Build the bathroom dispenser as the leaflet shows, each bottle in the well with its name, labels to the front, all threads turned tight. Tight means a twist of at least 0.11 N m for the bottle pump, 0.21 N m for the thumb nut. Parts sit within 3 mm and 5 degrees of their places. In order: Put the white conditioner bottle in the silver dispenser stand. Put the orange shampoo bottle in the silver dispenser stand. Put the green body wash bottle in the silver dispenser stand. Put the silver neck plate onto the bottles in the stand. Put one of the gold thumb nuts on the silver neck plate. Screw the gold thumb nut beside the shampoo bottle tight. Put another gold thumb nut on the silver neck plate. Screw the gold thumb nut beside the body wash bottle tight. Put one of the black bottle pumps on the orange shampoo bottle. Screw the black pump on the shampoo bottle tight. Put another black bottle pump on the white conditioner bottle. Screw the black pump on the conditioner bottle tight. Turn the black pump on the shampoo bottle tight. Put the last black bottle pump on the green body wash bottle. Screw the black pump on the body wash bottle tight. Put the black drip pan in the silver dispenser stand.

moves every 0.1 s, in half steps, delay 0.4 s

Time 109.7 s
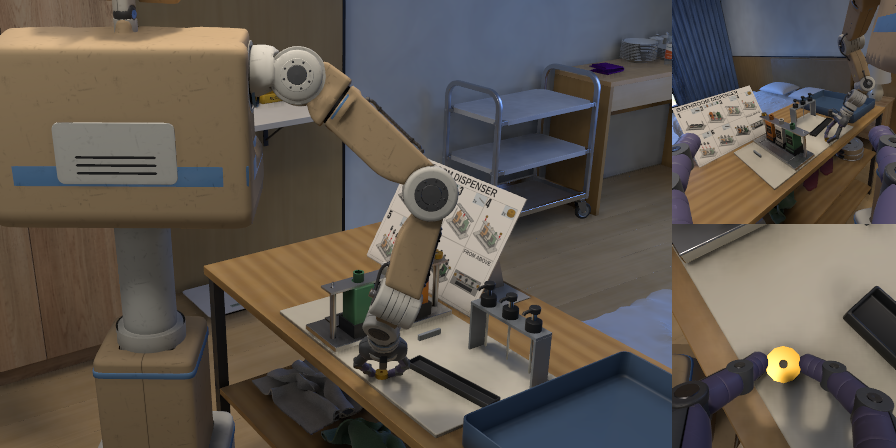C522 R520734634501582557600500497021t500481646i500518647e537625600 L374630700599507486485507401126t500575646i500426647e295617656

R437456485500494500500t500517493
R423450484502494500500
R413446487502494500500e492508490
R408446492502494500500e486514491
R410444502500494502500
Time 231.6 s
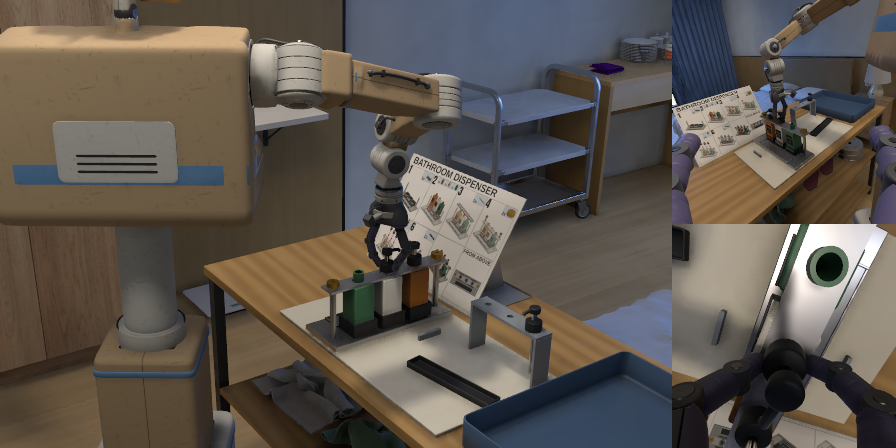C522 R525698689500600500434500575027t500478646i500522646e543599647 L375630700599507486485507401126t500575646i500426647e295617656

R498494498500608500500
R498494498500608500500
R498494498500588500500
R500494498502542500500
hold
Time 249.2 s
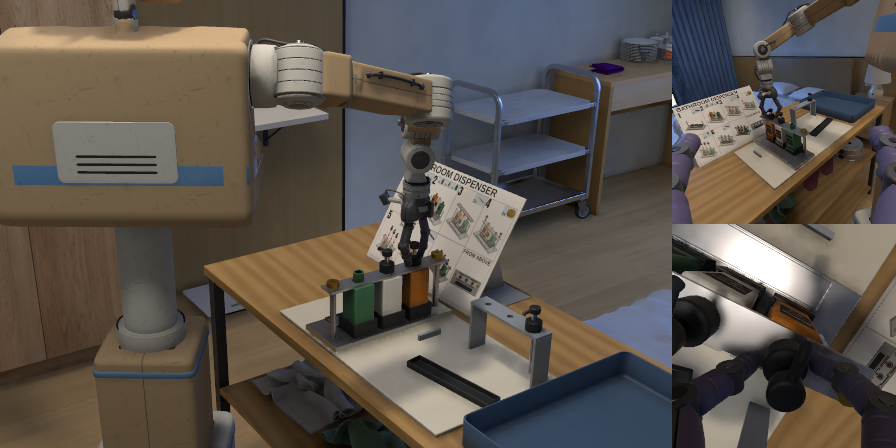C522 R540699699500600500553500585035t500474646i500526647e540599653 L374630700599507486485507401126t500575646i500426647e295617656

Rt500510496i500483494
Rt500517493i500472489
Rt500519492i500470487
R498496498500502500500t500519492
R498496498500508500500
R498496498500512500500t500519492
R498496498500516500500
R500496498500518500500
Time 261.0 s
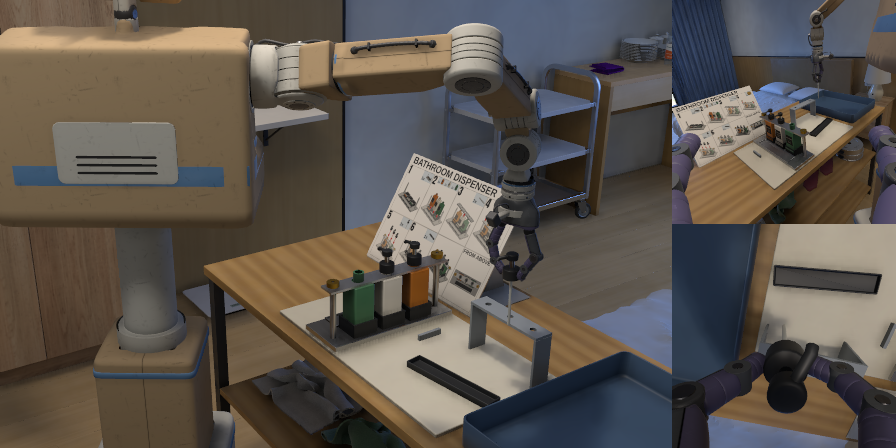C522 R575674622501600500435501576027t500479645i500523646e549567587 L375630700599507486485507401126t500575646i500426647e295617656

R395526515500526502500
R397522533500524500500e521532538
R404514548500520500500e526538560
R409506561500518502500
R419498569500518502500
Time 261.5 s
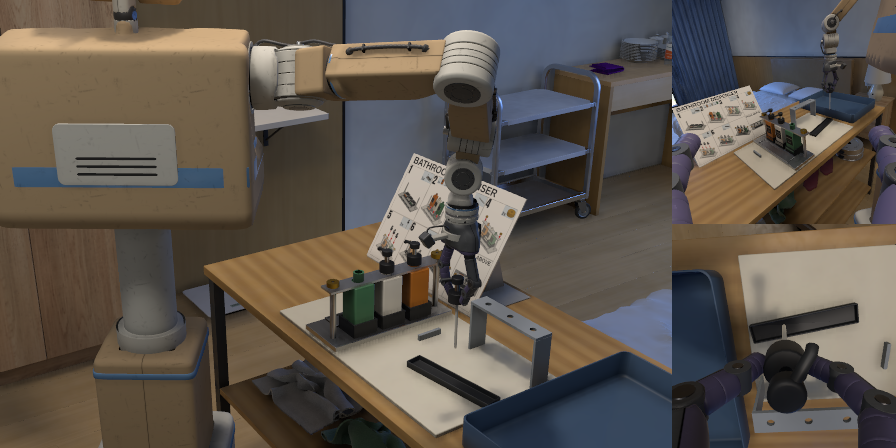C522 R548683618500600500458500591027t500479645i500523646e548571584 L375630700599507486485507401126t500575646i500426647e295617656

R424488581500518500500
R433480585500516500500
R442470589500516502500
R453460591500518502500
R461450593500520500500
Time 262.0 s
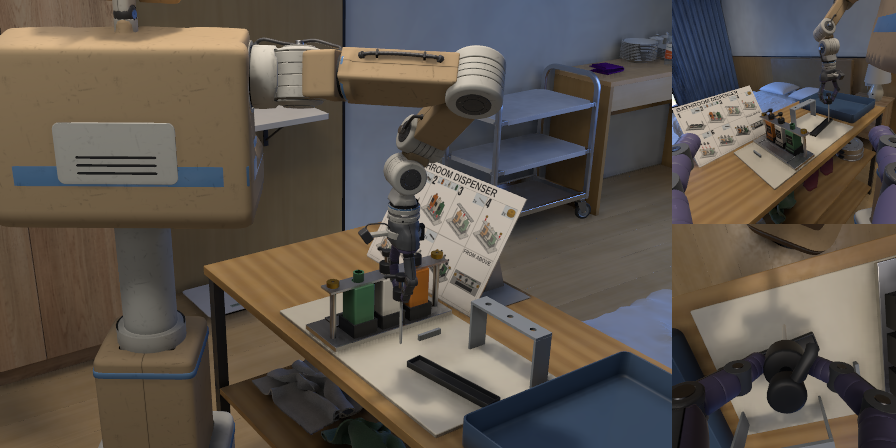C522 R525685634500600500475500597027t500479645i500523646e555581607 L375630700599507486485507401126t500575646i500426647e295617656

R470446593500522498500
R474448588500526500500e476482583
R480452584500528500500e474474576
R489462570500530500500e475470561 Le501498506
R493476553500532500500e481474543
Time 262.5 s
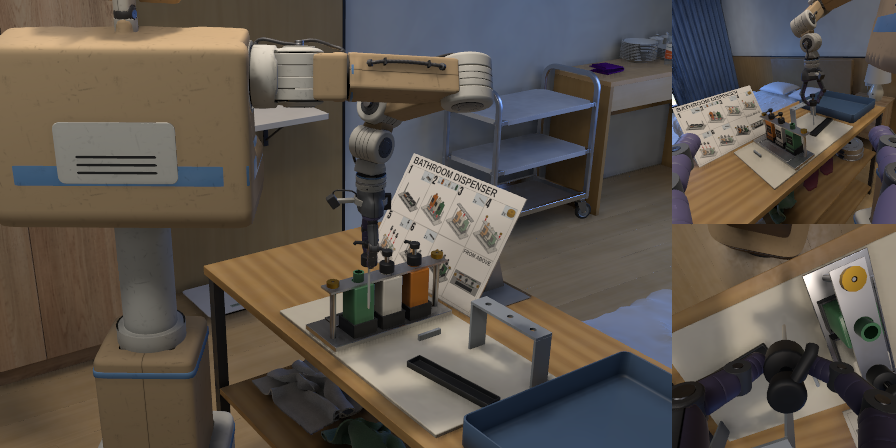C522 R512676658500600500490500600027t500479645i500523646e552584634 L374630700599507486486507401126t500575646i500426647e295617656

R495490534500526500500e484482530
R498500517502518500500
R501502504502512500500
hold
R500498498
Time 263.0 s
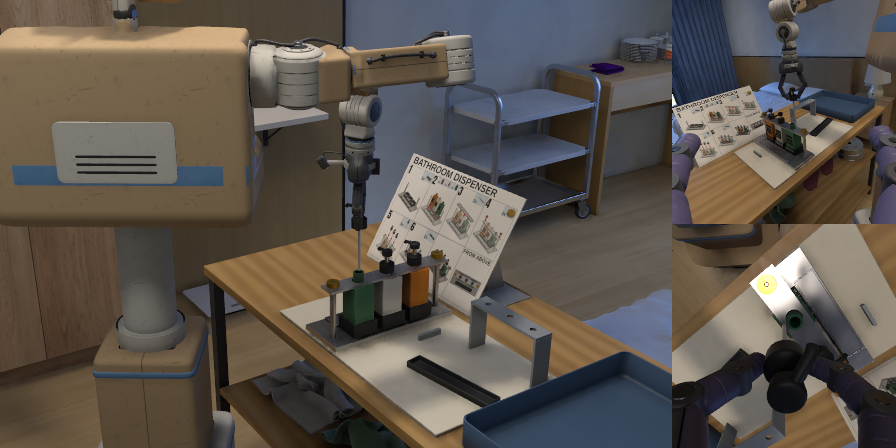C522 R509667677500600500517500599027t500479645i500523646e547578647 L374630701599507486485507401126t500575646i500426647e295617656

hold
hold
R499510496500508498500
R499524496502516498500
R499542496502524500500
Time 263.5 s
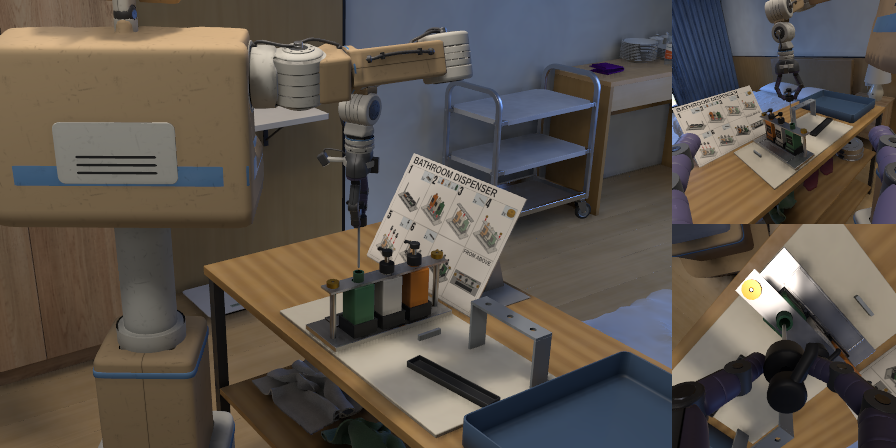C522 R509668678500600500524500597027t500479645i500523646e547578648 L374630700599507486485507401126t500575646i500426647e295617656

R499558496502530500500
R500576498500528500500
R500582498502522500500
R502570498502512500500
R499554496
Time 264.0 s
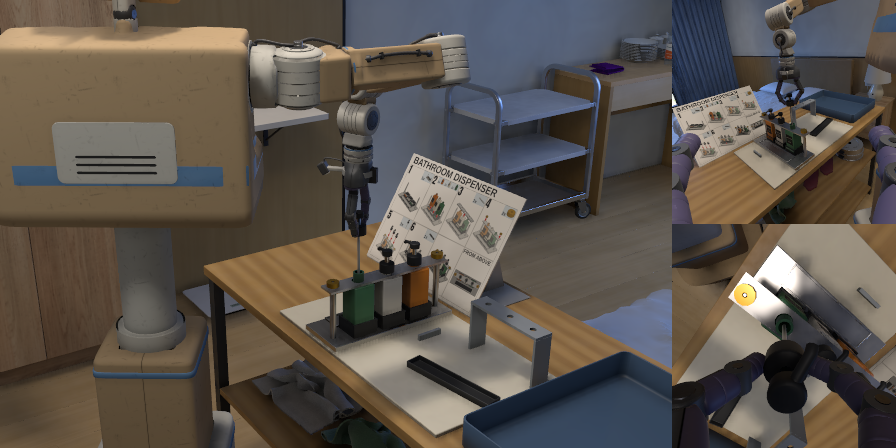C522 R509677678501600500539499592027t500479645i500523646e545582650 L374630700599507486485507401126t500575646i500426647e295617656

R499528496
R499508496
R500498498
hold
hold
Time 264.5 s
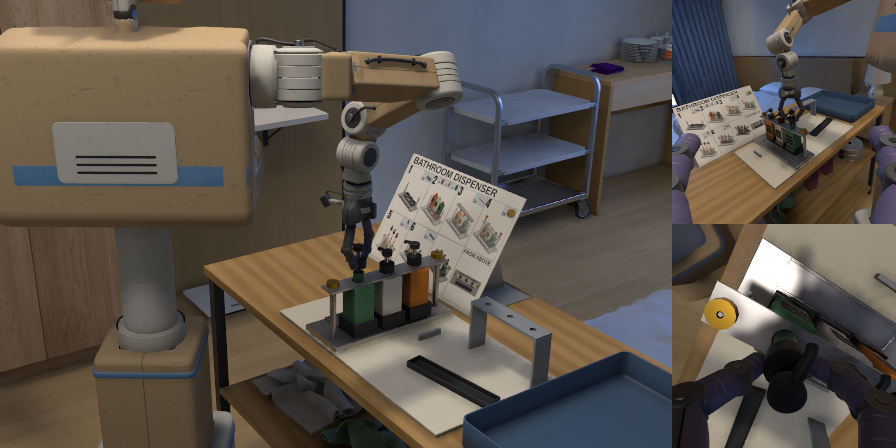C522 R509693678501600500549499587027t500479645i500523646e543590653 L374630700599507486485507401126t500575646i500426647e295617656

R500500498
R500506498502502502500
R500508498
R500508498
R500508498e494500510
R500508498
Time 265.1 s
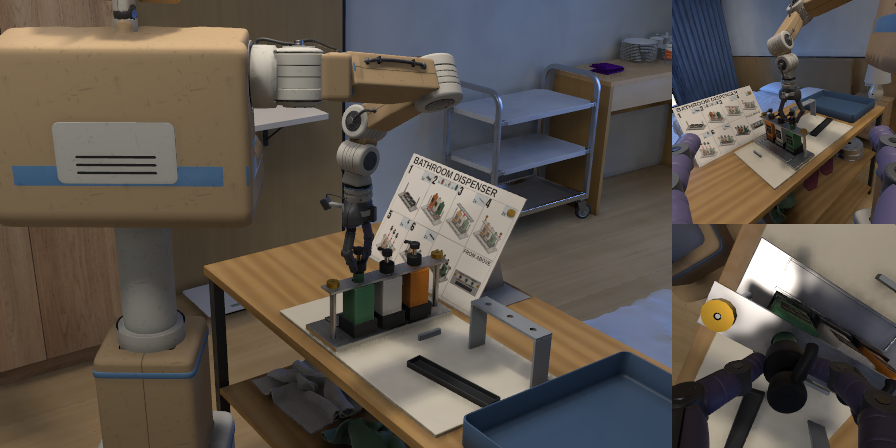C522 R509694678501600501549499587027t500479645i500523646e543591652 L374630700599507486485507401126t500575646i500426647e295617656

R498506498
R499506496
hold
R500500498
hold
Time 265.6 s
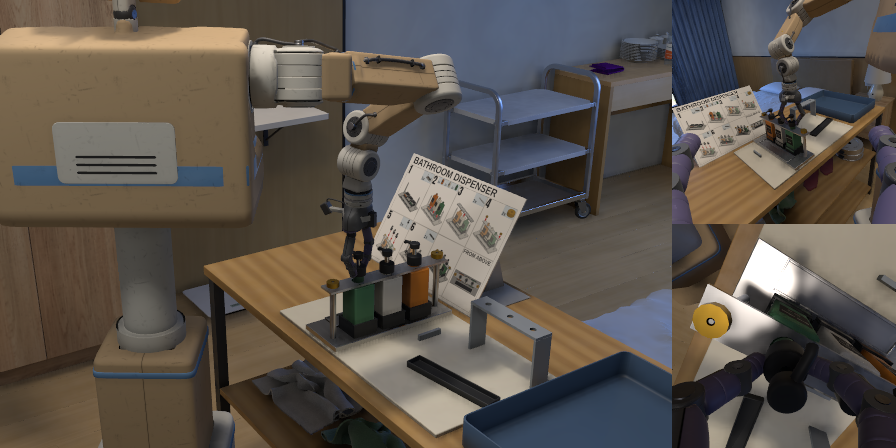C522 R509697678500600501549499587027t500479645i500523646e542592653 L374630700599507486485507401126t500575646i500426647e295617656

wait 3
R502498498
hold
hold
Rt500514496i500478492
Rt500505499i500492498
Rt500499500i500501500
Rt500497499i500503500
Rt500496500i500505500
Rt500483500i500517500
Rt500483500i500514500
Rt500488500i500510500
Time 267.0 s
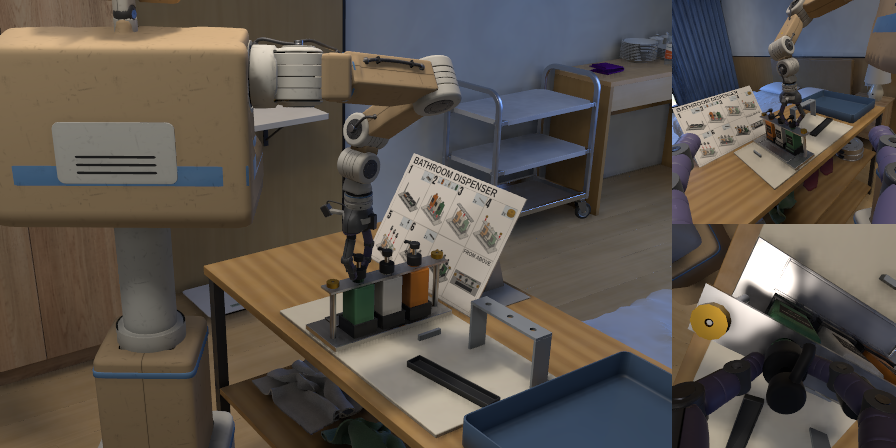C522 R509698678500600501549499587030t500477646i500524646e542592653 L374630700599507486485507401126t500575646i500426647e295617656

Rt500497500i500503500
hold
hold
hold
hold
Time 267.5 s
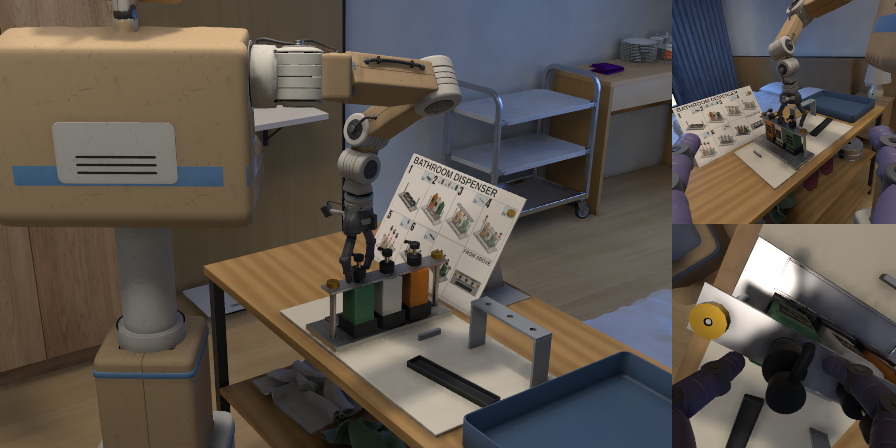C522 R509698678500600502549498587062t500461646i500539646e542592653 L374630700599507486485507401126t500575646i500426647e295617656

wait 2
R500496500498500500500
R500496502496492501500
R500496500498454500500
R500496498500414500500
R500496498500392500500e494488512
R498498498500386500500
R500498498500388500500
R499498496500388500500
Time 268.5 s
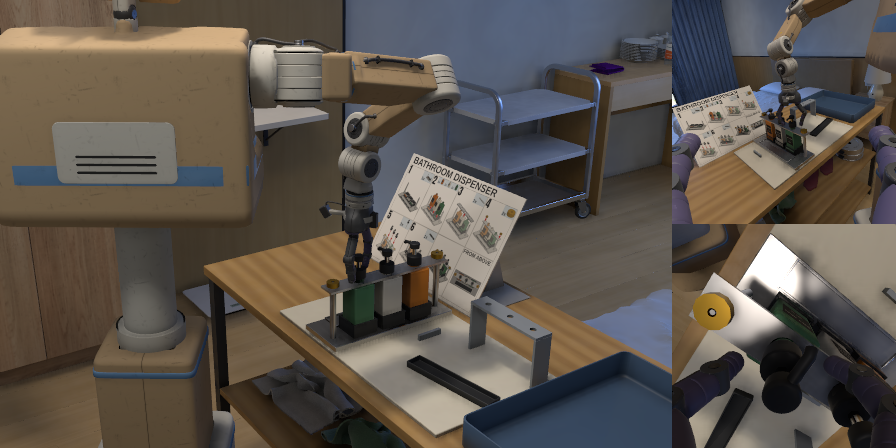C522 R509697679500600500520500598062t500461646i500539646e542591654 L374630701599507486485507401126t500575646i500426647e295617656

R499496496500388500500
R500498498500388500500
R500498498500388500500e500504500
R500498498500388500500
R499498496500386500500
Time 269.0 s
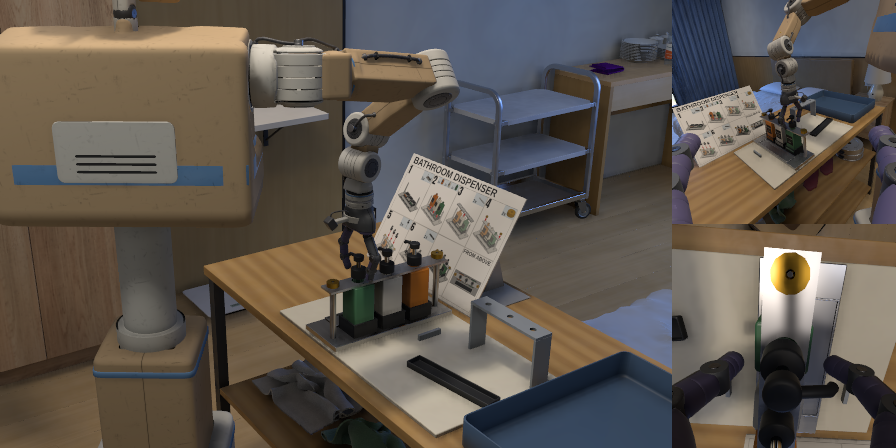C522 R509697679500600500427500568062t500461646i500539646e541589655 L374630700599507486485507401126t500575646i500426647e295617656

R500496498500386500500
R500496498500386500500e498506500
R500498498502388500500
R501498496502388500500
R500496498500388500500
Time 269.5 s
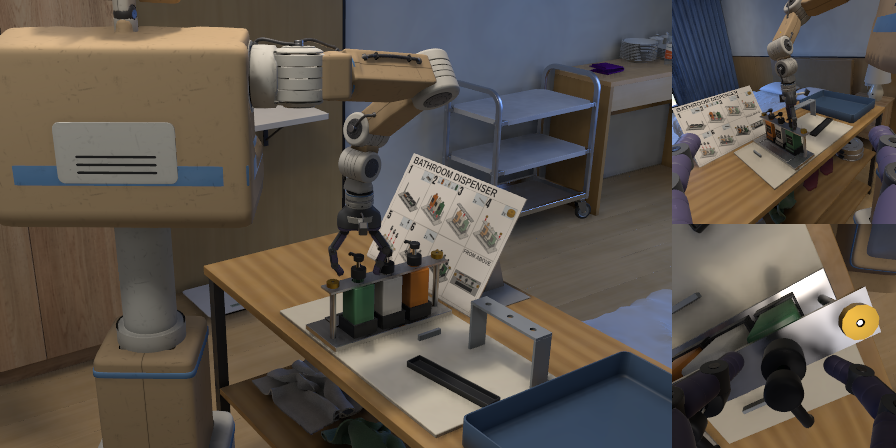C522 R509697679500600500403500474062t500461646i500539646e541589656 L374630700599507486485507401126t500575646i500426647e295617656

R500496498500388500500
R500498498500388500500e498502502
R500498498500388500500
R500498498500390500500
R500498498502388500500
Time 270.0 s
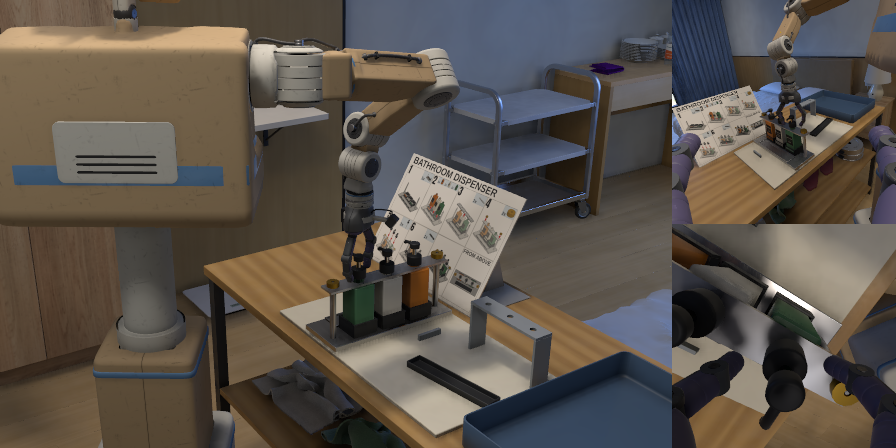C522 R509697679500600500472500404062t500461646i500539646e541589656 L374630700599507486485507401126t500575646i500426647e295617656

R500498498502388500500e503506495
R500496498500386500500
R499496496500390500500
R500498498500388500500e500502500
R500498498500394500500
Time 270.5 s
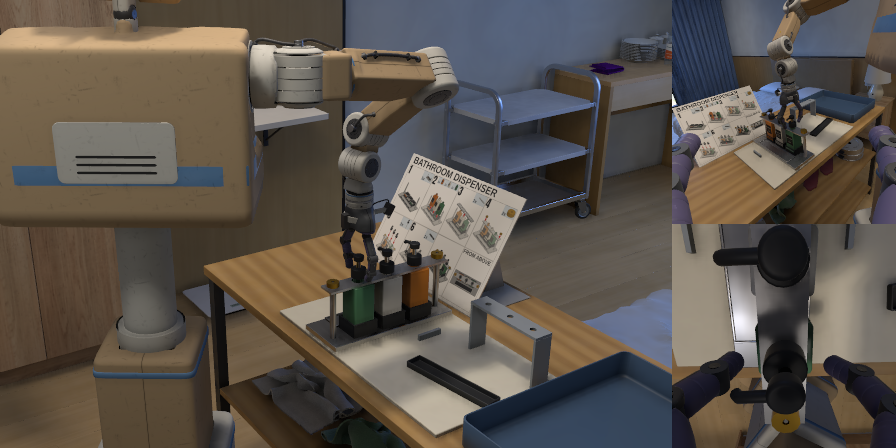C522 R509698679500600500567500426062t500461646i500539646e541590656 L374630700599507486485507401126t500575646i500426647e295617656

R499498496500432500500
hold
R500498498500496500500
hold
hold
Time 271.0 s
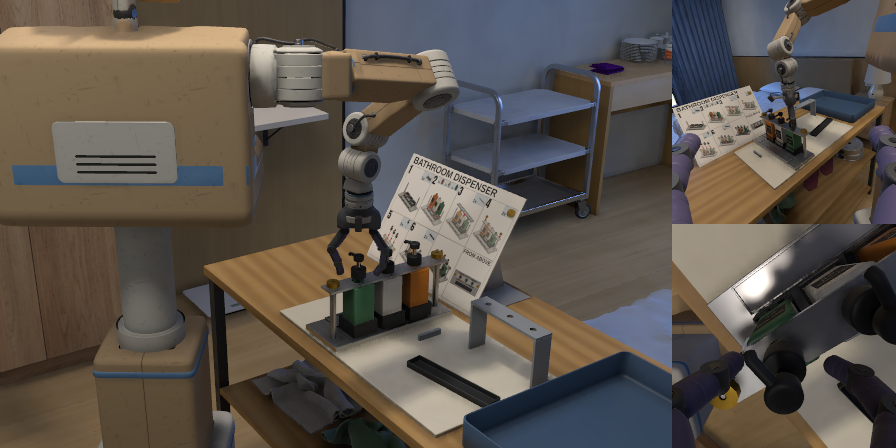C522 R509697679500600500600500505062t500461646i500539646e541590655 L374630700599507486485507401126t500575646i500426647e295617656

Rt500505500i500495500
hold
R500496498t500505500i500495500
Rt500505500i500495500
Rt500505500i500495500
Rt500504500i500495500
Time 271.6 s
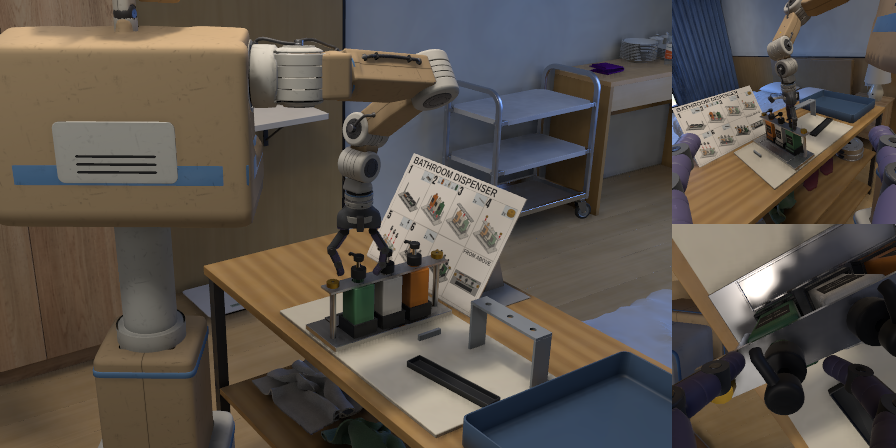C522 R509698679500600500600500507057t500463646i500537646e541590655 L374630700599507486485507401126t500575646i500426647e295617656

Rt500504500i500495500
Rt500504500i500495500
Rt500504500i500495500
Rt500504500i500495500
Rt500504500i500495500
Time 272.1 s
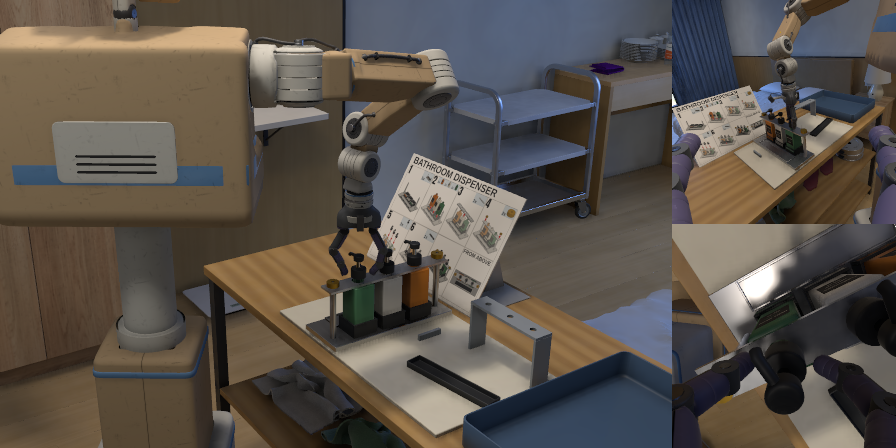C522 R509697679500600500600500507042t500471646i500529647e541590655 L374630700599507486485507401126t500575646i500426647e295617656

Rt500504500i500495500
Rt500504500i500501500
Rt500506498i500490497
Rt500513495i500479492
Rt500518492i500470487
R500498498500506500500t500518493
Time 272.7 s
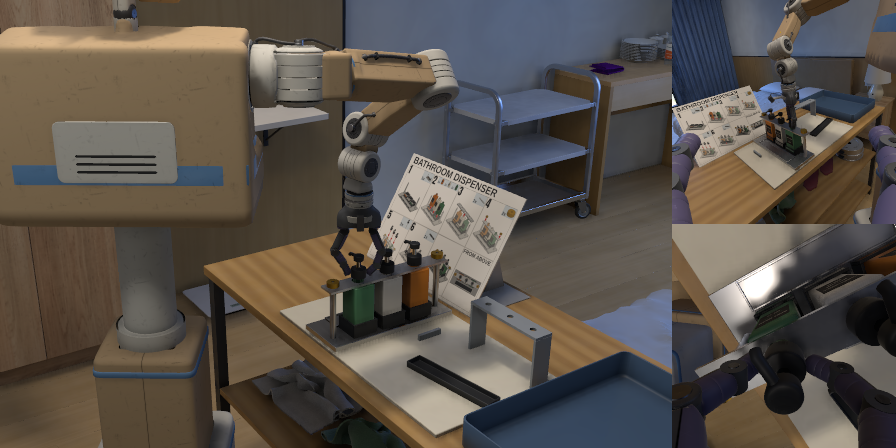C522 R509697679500600500600500507029t500478646i500523646e541590655 L374630700599507486485507401126t500575646i500426647e295617656

R500498498500544500500t500518493
R500496498500588500500
R500496498502608500500
R500496498500612500500
R500496498500614500500
R500496498500614500500
R498496498502614500500e500502500
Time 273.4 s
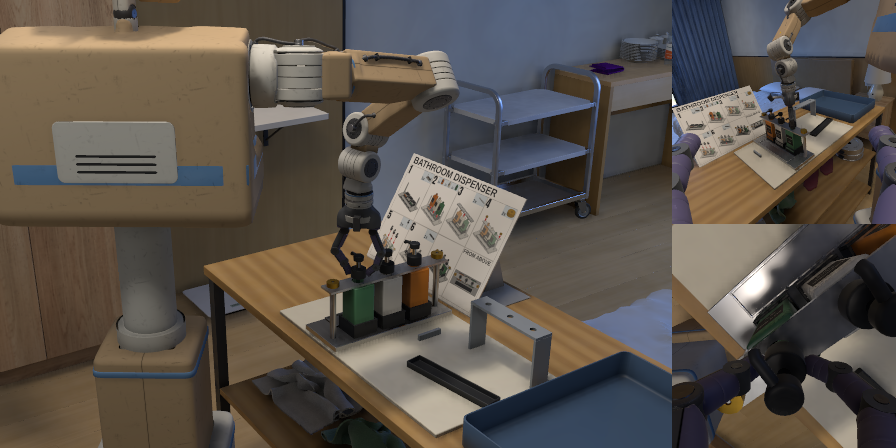C522 R509698679500600500594500466027t500478645i500522646e541591654 L374630700599507486485507401126t500575646i500426647e295617656

R498496498502612500500
R498496498500614500500
R498496498500614500500
R498496500500614500500
R498496500500616500500
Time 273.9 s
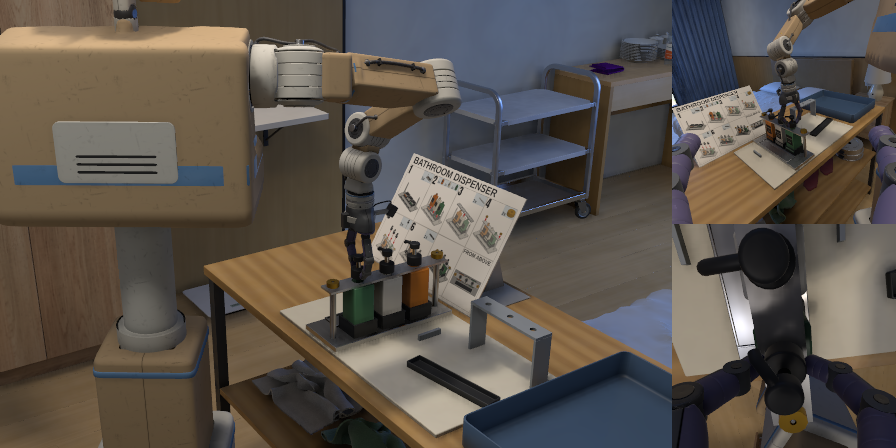C522 R509698679500600500520500402027t500479645i500522646e542593652 L375630700599507486485507401126t500575646i500426647e295617656

R498494500500614500500
R498494500500612500500e498504500
R498496500500612500500
R498494502502614500500
R498494502502614500500
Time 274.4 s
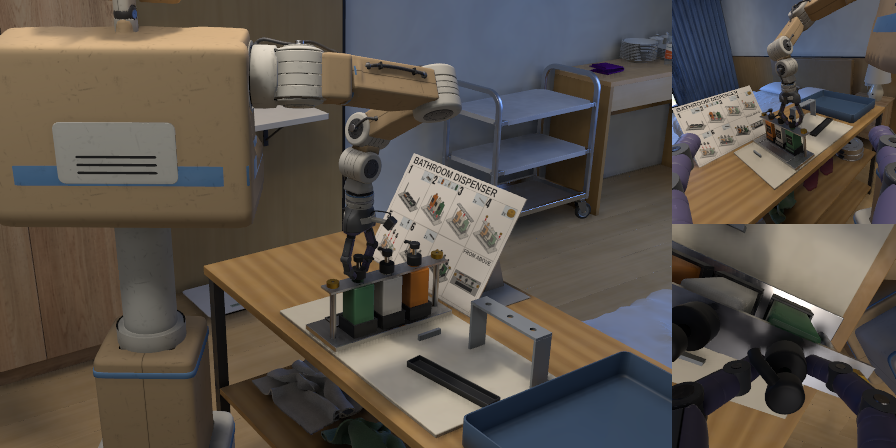C522 R509698678500600500426500432027t500479645i500522646e543596651 L374630700599507486485507401126t500575646i500426647e295617656

R498494502500614500500
R500494502500614500500e498502502
R500494502500616500500
R500494502502614500500
R500494502502616500500
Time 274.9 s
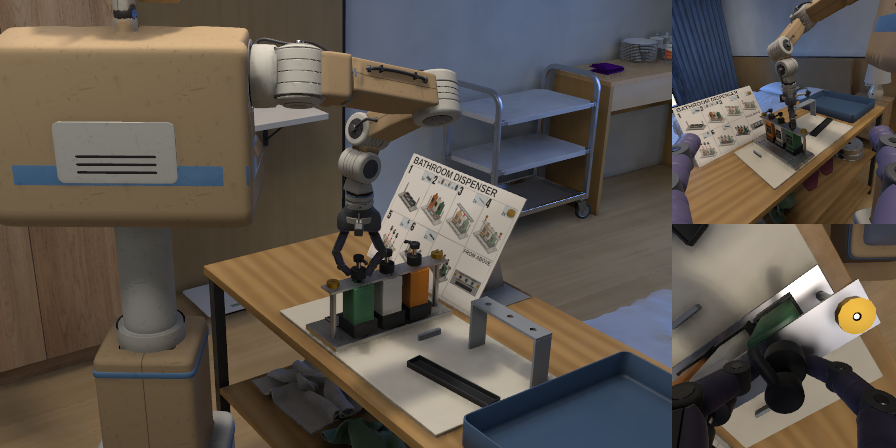C522 R509698678500600500401500517027t500478645i500522646e543597650 L374630700599507486485507401126t500575646i500426647e295617656

R502494502500614500500
R502494500500608500500
R502494500500570500500
hold
hold
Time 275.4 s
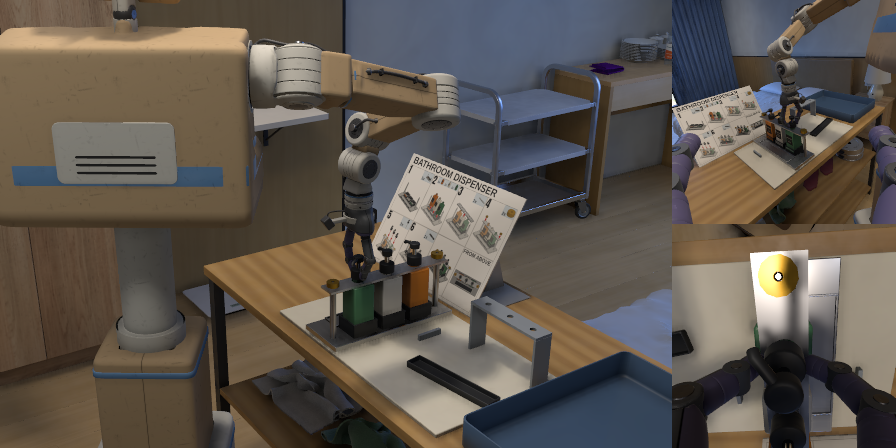C522 R509698679500600500472500596027t500478645i500521646e543600648 L374630700599507486485507401126t500575646i500426647e295617656

R502494500502500498500
hold
hold
Rt500515495i500479492
Rt500505499i500493498
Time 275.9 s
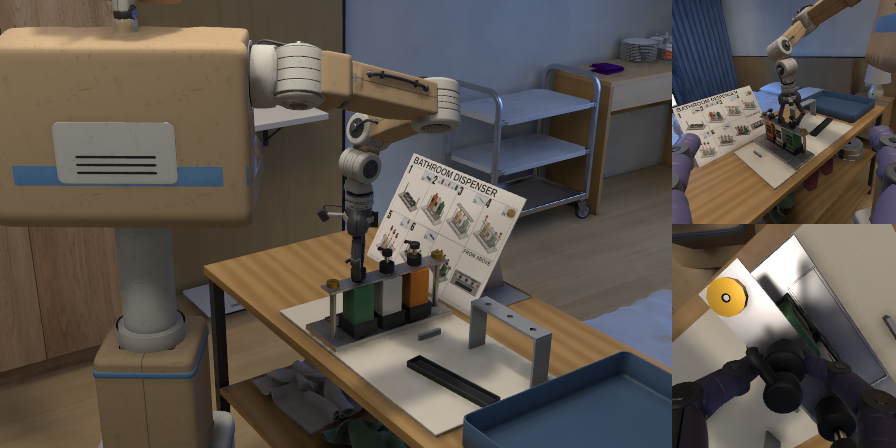C522 R509698679499600499513501599027t500478645i500521646e543600648 L374630700599507486485507401126t500575646i500426647e295617656

Rt500499500i500501500
Rt500497500i500503500
Rt500496500i500505500
R500496498t500484499i500517500
Rt500482499i500515500
Rt500489500i500511500
Rt500498500
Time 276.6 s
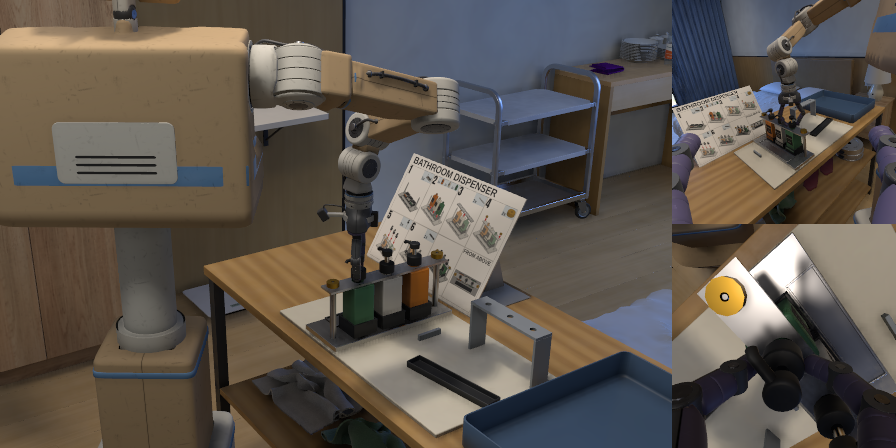C522 R509698679500600500514500599033t500474646i500523646e543600648 L374630700599507486485507401126t500575646i500426647e295617656

hold
Rt500502500
R500500498
R500502498500492500500
R499500496500456500500e497494507
R499498496500418500500
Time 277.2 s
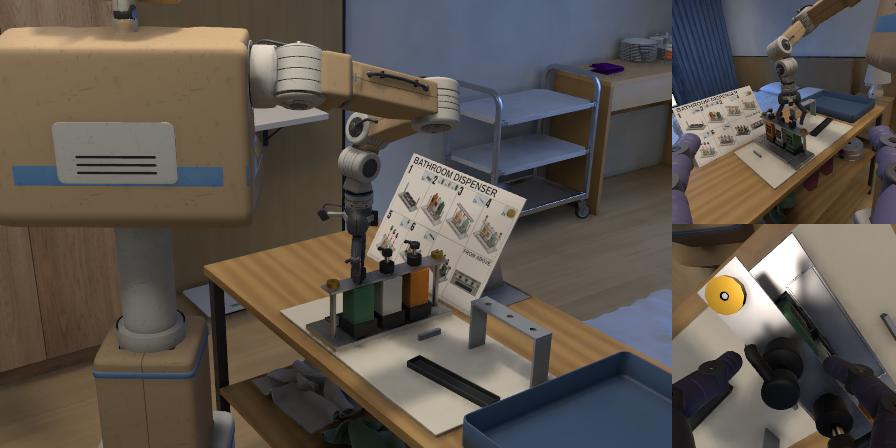C522 R509697679500600500513500599062t500460646i500538646e543600648 L374630700599507486485507401126t500575646i500426647e295617656

R500498498500396500500
R500498498500394500500
R500496498500392500500
R500496498500390500500e498488511
R500498498500392500500
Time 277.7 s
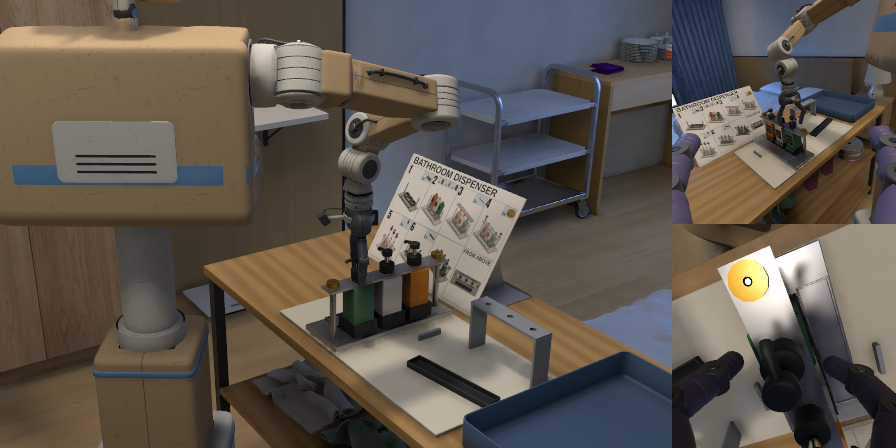C522 R509698679500600500465500594061t500460646i500538646e543599649 L374630700599507486485507401126t500575646i500426647e295617656

R500498498500392500500
R500498498500392500500
R500496498500392500500
R500496498500390500500
R499498496500392500500e496490511
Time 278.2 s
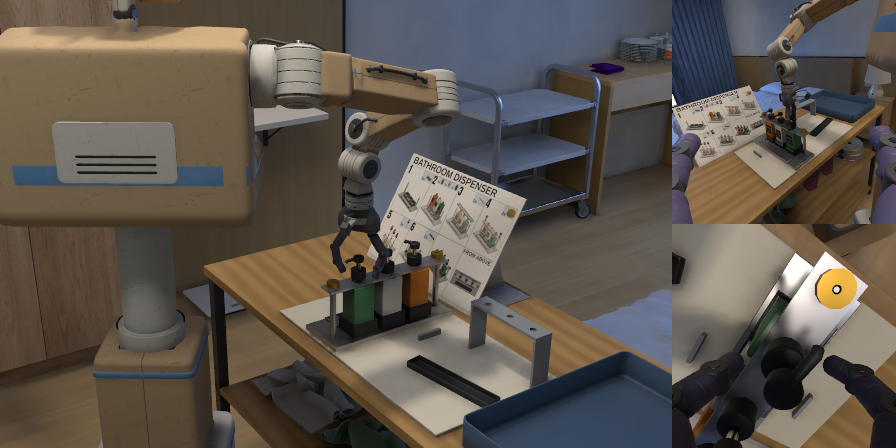C522 R509698679500600500403500523061t500461646i500538646e543597650 L374630700599507486485507401126t500575646i500426647e295617656

R499498496500390500500
R500496498500392500500
R500496498500392500500
R500498498500392500500
R500498498500394500500
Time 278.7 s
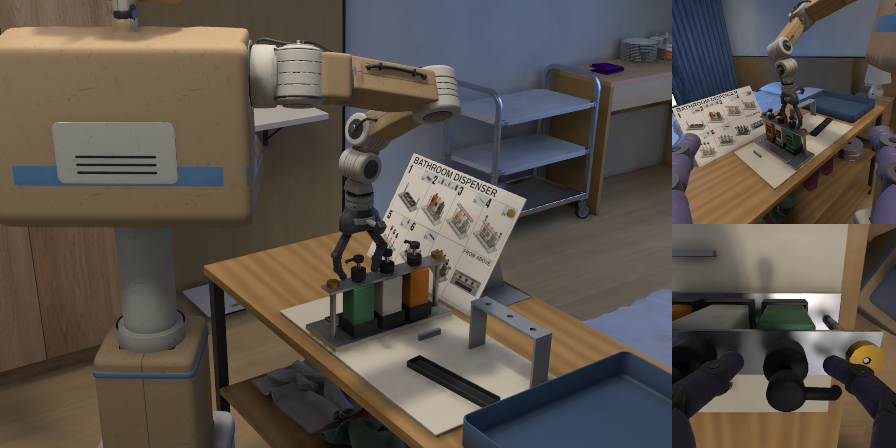C522 R509698679500600500426500433061t500461646i500538646e542595651 L374630700599507486485507401126t500575646i500426647e295617656

R500498498500392500500e494490512
R500498498502392500500
R500496498502390500500
R499498496500392500500
R500496498500398500500
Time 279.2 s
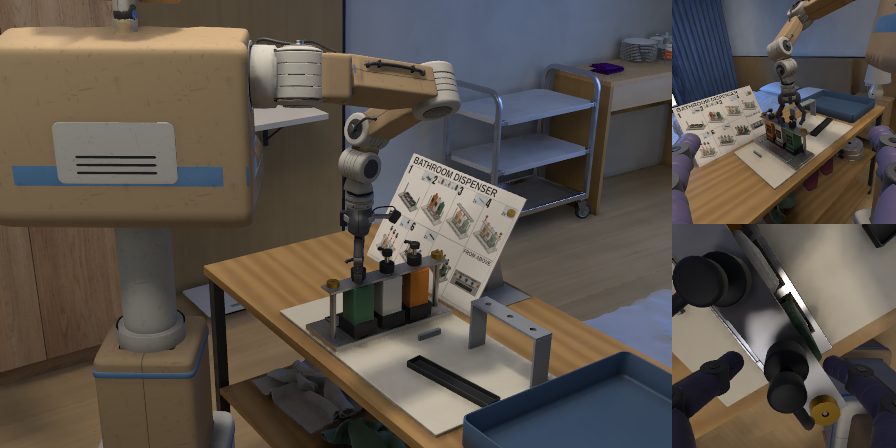C522 R509698679500600499513499401061t500461646i500538646e542594653 L374630700599507486485507401126t500575646i500426647e295617656

R500498498500436500500
R500498498500476500500
R500498498500496500500
hold
Rt500505500i500495500
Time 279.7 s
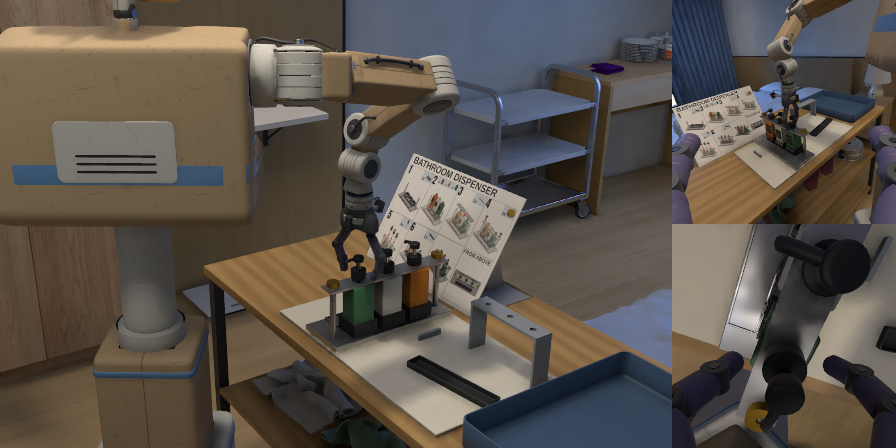C522 R509698679500600500584500446061t500461646i500538646e541592654 L374630700599507486485507401126t500575646i500426647e295617656

hold
R499496496t500505500
Rt500505500i500495500
Rt500505500i500495500
Rt500505500i500495500
Rt500505500i500495500
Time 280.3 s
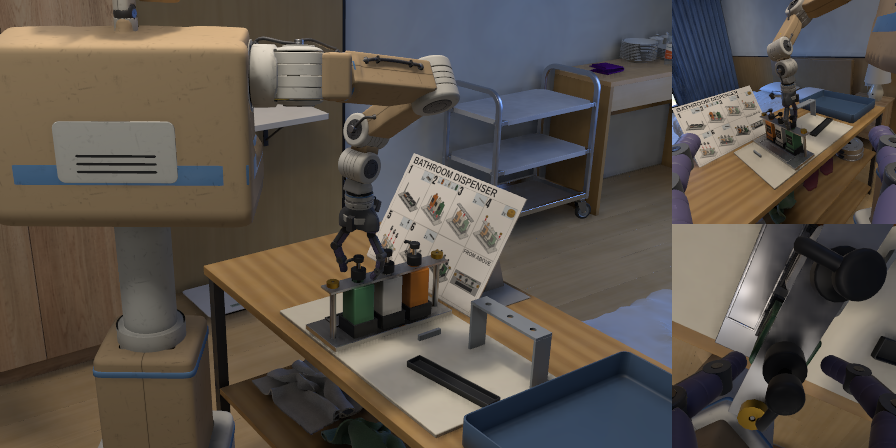C522 R509698679500600500585500447054t500465646i500535646e541592654 L374630700599507486485507401126t500575646i500426647e295617656

Rt500505500i500495500
Rt500505500i500495500
Rt500505500i500495500
Rt500505500i500495500
Rt500505500i500495500
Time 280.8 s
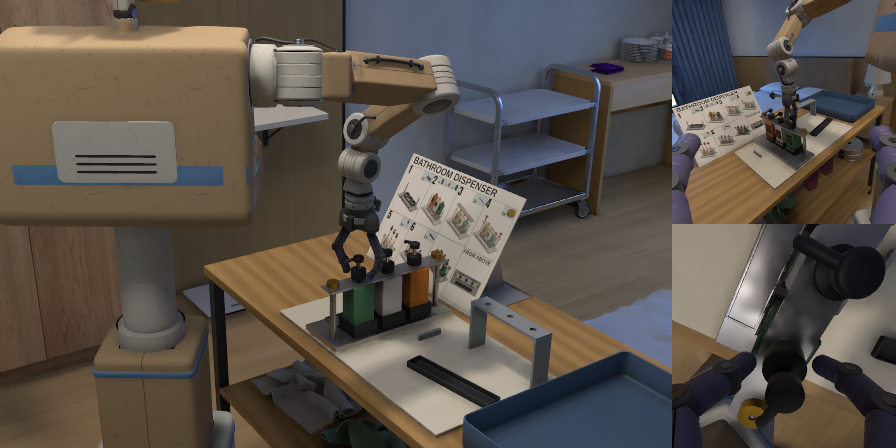C522 R509698679500600500585500447040t500472646i500528646e542592654 L374630700599507486485507401126t500575646i500426647e295617656

Rt500504499i500494499
Rt500511496i500483494
Rt500518492i500473488
Rt500519492i500472488
R500498498500508500500t500520492i500471488
R499498496500544500500t500516494i500475490e499496504
R499496496500584500500t500510497i500483495
R499496496500608500500t500509497i500485495
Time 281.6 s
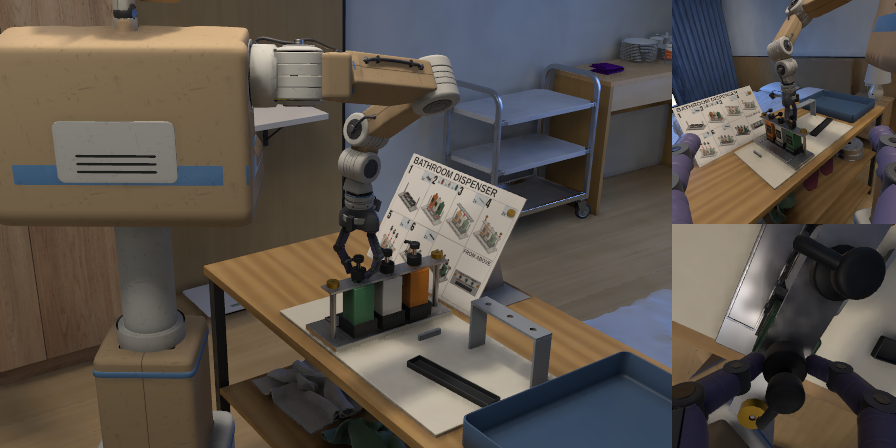C522 R509698679500600500585500447027t500479646i500522646e541592654 L374630700599507486485507401126t500575646i500426647e295617656

R500498498500610500500t500512496i500482494
R500498498500612500500t500514495i500479492
R498496498500612500500t500516494i500476491
R498496498500610500500t500518493i500474489
R498496498500612500500t500519492i500471488e497504503
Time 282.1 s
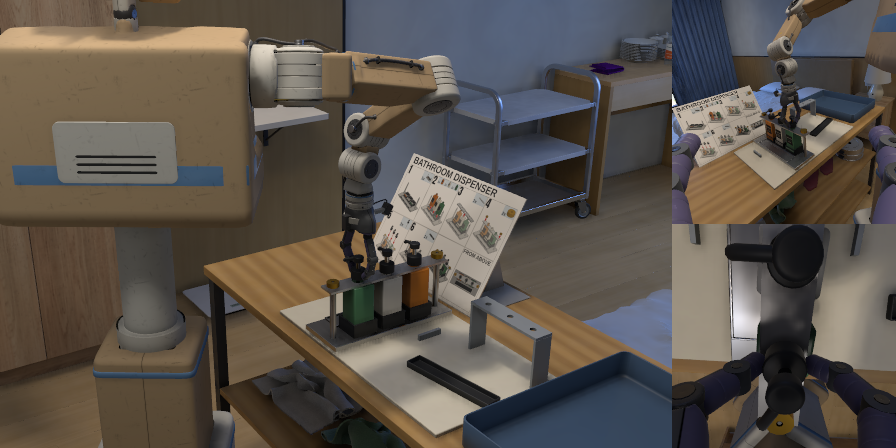C522 R509698679500600500540500408028t500478646i500523646e542593653 L374630700599507486485507401126t500575646i500426647e295617656

R498496498500610500500
R496496499500610500500
R496496501500612500500
R498496500502614500500
R498496500502612500500
